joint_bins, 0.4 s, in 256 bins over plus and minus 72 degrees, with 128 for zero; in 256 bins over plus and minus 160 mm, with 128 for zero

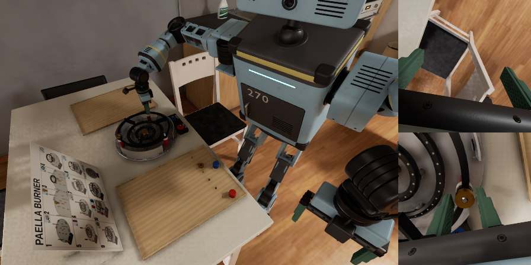R joints 98 99 -105 104 85 -64 -152, 295 -590 96, 0 -1 -100, -37 -93 1, 33. L joints -13 135 31 104 124 -73 33, 466 336 354, 0 0 -100, 0 100 0, 110. Torso joints 458. Base. Camera 762 269 815, -51 -50 -70, -69 72 -1

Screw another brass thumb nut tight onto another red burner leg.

127 128 129 128 128 128 114 4 128 128 128 128 128 128 128 255 128 128 128 128
